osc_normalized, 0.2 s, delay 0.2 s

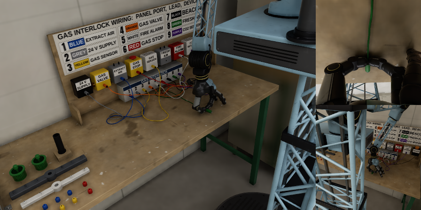R 433 -78 5, -8 -6 -99, -8 -99 7, 0, tips 0 -14 158, 30 110 168, 0 9 160, -30 106 170. Base. Camera -261 834 757, 65 -55 -53, -69 -72 -9

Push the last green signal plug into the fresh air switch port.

[-0.002, 0.001, 0.078, 0.000, 0.000, 0.000, 1.00, 0.000, 0.000, 0.000, 0.000, 0.010, -0.005, 0.000, 0.000, 0.000, 0.000, 0.010, -0.005, 0.000, 0.000, 0.000]
